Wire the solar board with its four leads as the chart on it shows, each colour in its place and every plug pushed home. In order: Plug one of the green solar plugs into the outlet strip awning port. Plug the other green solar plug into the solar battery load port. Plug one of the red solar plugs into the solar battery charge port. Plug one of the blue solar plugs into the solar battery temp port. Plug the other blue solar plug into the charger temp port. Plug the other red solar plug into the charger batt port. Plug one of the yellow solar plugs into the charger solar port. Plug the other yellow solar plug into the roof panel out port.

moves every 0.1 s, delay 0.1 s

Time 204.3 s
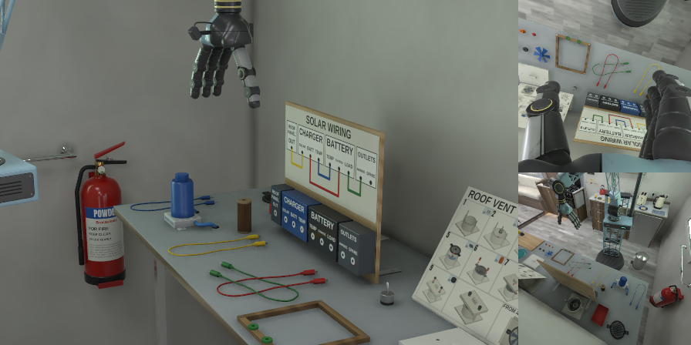C514 R482565693500600500439500579152t500408676i530590678m500590678r470590678e372459696

hold
Ri500503499r500503499
Ri500513494r500513494
Ri500520490r500520490
Ri500528482r500528482
Ri500522485r500522485
Ri500515489r500515489
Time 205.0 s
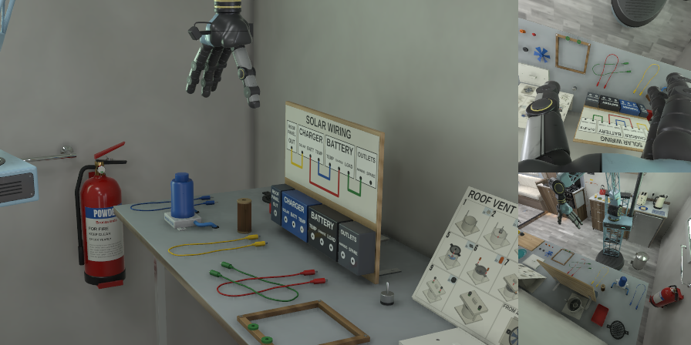C514 R482565693500600500439500579152t500407676i530617663m500590678r470617663e372459696

Ri500508494r500508494
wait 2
Rt500504500m500497500
R501501500t500507500m500493500
Rt500510500m500490500
Rt500511500m500489500
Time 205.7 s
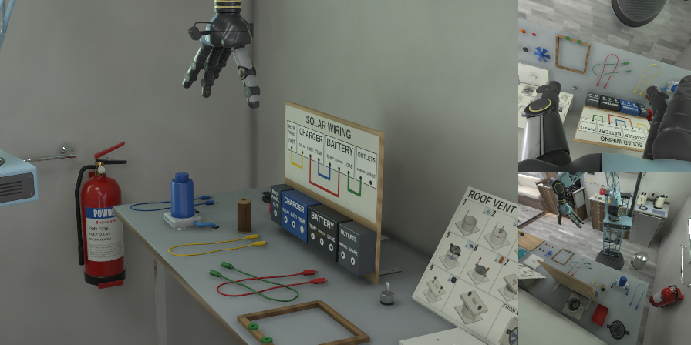C514 R482566693500600500439500579149t500412676i530624658m500585679r470624658e372459696

Rt500510499m500490499
Rt500508499m500489499
Rt500507499m500489499
Rt500506500m500489500
Rt500507500m500489500
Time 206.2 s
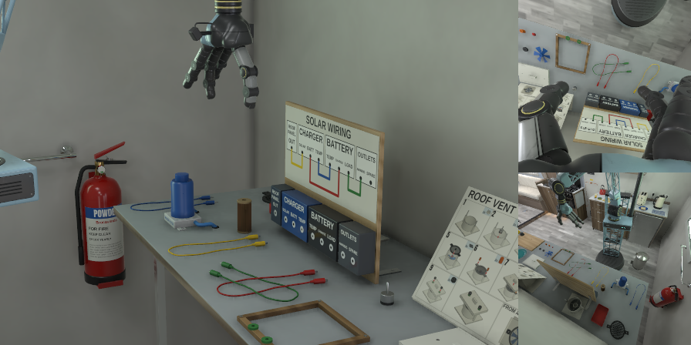C514 R482566693500600500439500579119t500425676i530624658m500568678r470624658e372459696

Rt500507500m500489500
Rt500508500m500489500
Rt500509500m500488500
R501501501t500509500m500488498
R501502501500501500500t500509500m500488492
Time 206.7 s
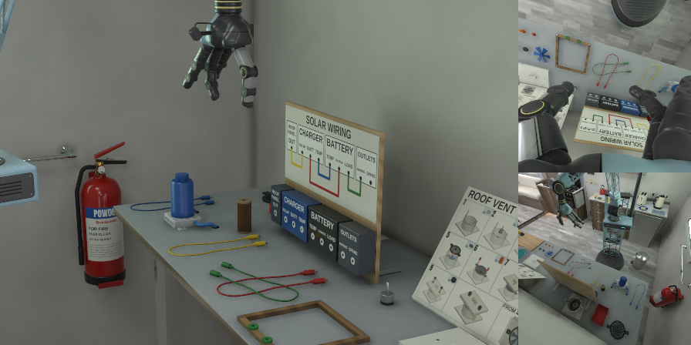C514 R482566693500600500439500579093t500435676i530624658m500551678r470624658e372459696

R502503501500503500500t500509500m500488488
R503504501500504499500t500509500m500489485
R504505501500504499500t500509500m500490489
R505506502499505499500t500509497m500490494
R506507502499506499500t500511492m500490498
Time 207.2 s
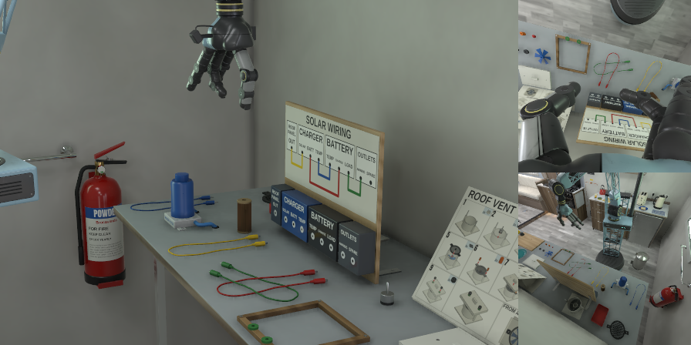C514 R483568694501600500443500582062t500447676i530624658m500533661r470624658e374460697

R506508503500507498500t500512487m500494499
R507509503500508498500t500511484m500495500
R508510503500509498500t500510488m500497500
R509511503500509498500t500509493m500497500
R510512504500510498500t500507498e508503500
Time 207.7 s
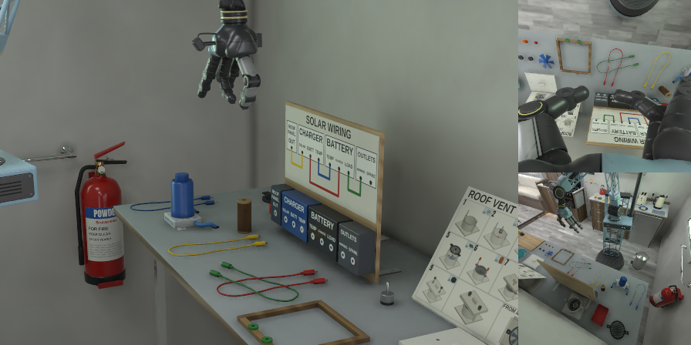C514 R487573695503600499456502590036t500465658i530624658m500524660r470624658e378461699

R510512504500511497500t500506500e508503500
R510514504500512497500t500505501e509503502
R510516505500513497500t500502501m500499500e509504504
R511516505500514497500t500504499i500499500m500495498r500499500e510505503
R512516505500514497500t500501500i500501499m500500501r500501499e510505503
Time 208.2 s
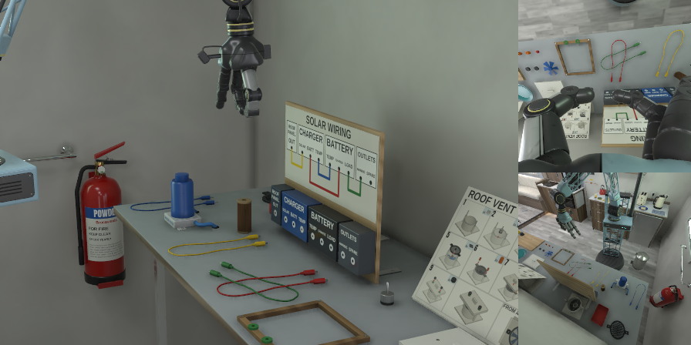C514 R493580698507600498476504597027t500472658i530624658m500522660r470624658e383463700

R512517505501514496500m500499500
R513519506501515496500t500502501i500505496m500503501r500505496
R512519506501516496500e512506505
R513520507502517496500t500502500i500502498r500502498e512506503
R513521506502517495500e512507503
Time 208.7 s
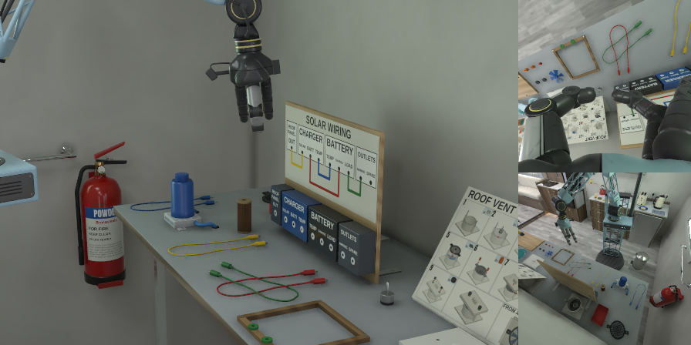C514 R499589701512599496504503600025t500474658i530625657m500522660r470625657e389466703

R513521506502517495500e513507505
R512522508502518496500e513507506
R512522508503519495500e513508505
R512524507503519495500e513509505
R512523507504519495500e513509505
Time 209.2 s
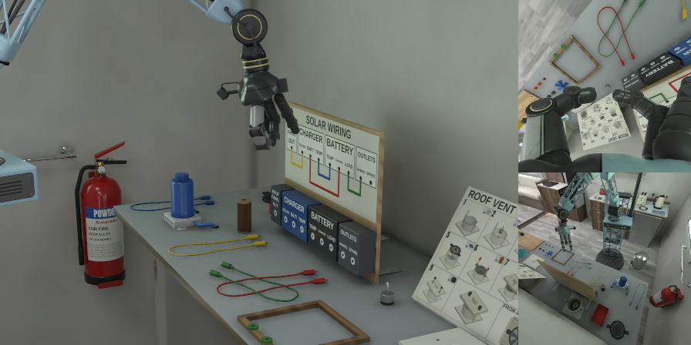C514 R506601704518598496536497593025t500475658i530625657m500523660r470625657e396471706

R512523508504519495500e514509506
R512524508504519495500e514509506
R511525508505519495500e514509505
R511525508506519494500e513510505
R510524509506520494500e513510506
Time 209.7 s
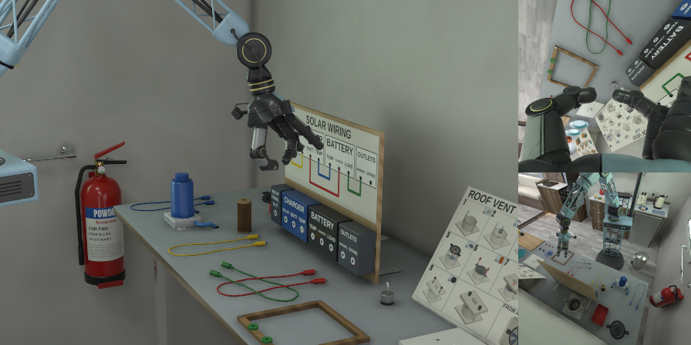C514 R512613708524597496565487574025t500475658i530625657m500523660r470625657e404476709

R510524509506520494500e513511506
R509525510506520495500e514511506
R509525509507520495500e514512505
R509524509507520495500e513512505
R508524509507519495500e513512505
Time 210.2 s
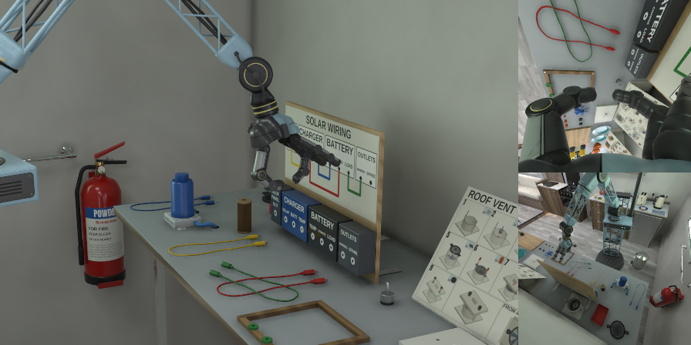C514 R517626713531595496586474544025t500475658i530625657m500523660r470625657e411482712

R507525509508519495500e513512506
R506524509508519494500e513512506
R505524508508519495500e512512505
R505523509509519495500e512513505
R505524508509519495500e512513505
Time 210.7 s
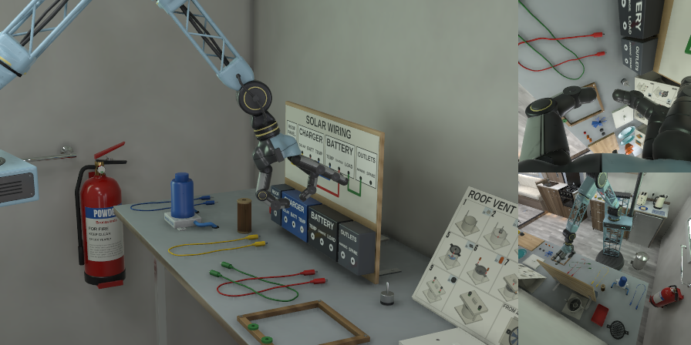C514 R521639718538593497592463508025t500475658i530625657m500523660r470625657e418489716

R504523508509518495500e512513505
R503522508509517496500e512513504
R503521508510517496500e511513504
R503521508510517496500e511513504
R502521508509517496500e510513504
